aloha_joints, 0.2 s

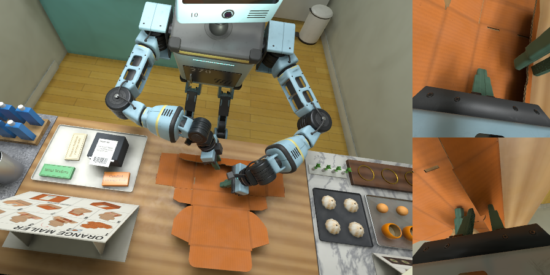R joints 107 15 -84 97 -106 67 -7, 496 76 52, 15 43 -89, -99 5 -14, 31. L joints 100 37 -77 85 -83 66 -47, 574 111 18, 2 -53 -85, -100 -3 -1, 0. Torso joints 380. Base. Camera 874 2 898, -50 1 -86, -12 99 8
[1.740, 0.638, -1.348, 1.483, -1.445, 1.150, -0.816, 0.00, 1.860, 0.267, -1.473, 1.696, -1.853, 1.175, -0.129, 0.28, 0.380, 0.000, 0.000, 0.000]

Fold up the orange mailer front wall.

[1.732, 0.627, -1.355, 1.458, -1.445, 1.153, -0.828, 0.36, 1.846, 0.256, -1.515, 1.644, -1.869, 1.125, -0.159, 0.28, 0.378, 0.000, 0.000, 0.000]
